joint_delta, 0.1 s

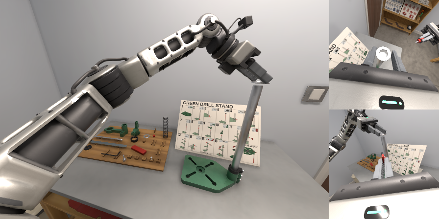R joints 110 99 -89 118 -22 39 -55, 411 -276 369, 60 80 -3, 80 -60 0, 5. L joints 113 10 -76 56 -60 66 -22, 544 -94 425, 23 -79 -57, -96 -28 0, 42. Torso joints 354. Base. Head 22 20. Camera 126 35 448, 87 36 -34, 38 -92 0

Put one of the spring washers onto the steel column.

R500500500500500500500496 L492511500517499491504490 B500500500
